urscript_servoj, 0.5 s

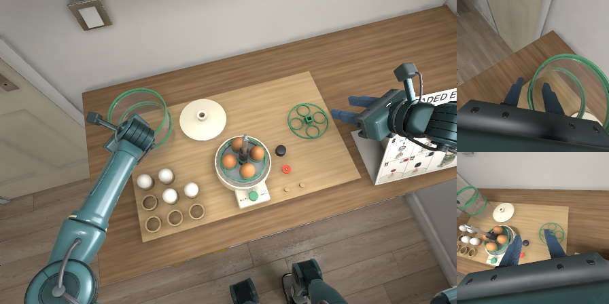R joints 119 61 -104 119 -102 57 43, 518 -198 1157, 67 26 -69, 36 -93 0, 46. L joints 102 35 -116 68 -114 66 83, 678 352 1014, 49 41 -77, 64 -77 0, 40. Torso joints 422. Base. Camera 293 134 1682, 35 -8 -93, -28 -96 -2
servoj([2.0846, 1.0694, -1.8142, 2.0736, -1.7726, 0.9974, 0.7535]) # right
rq_move(148) # right
servoj([1.7759, 0.6094, -2.0320, 1.1924, -1.9967, 1.1443, 1.4483]) # left
rq_move(163) # left
set_torso([0.422])
set_base([0.000, 0.000, 0.0000])

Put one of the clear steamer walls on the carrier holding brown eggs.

rq_move(255) # left
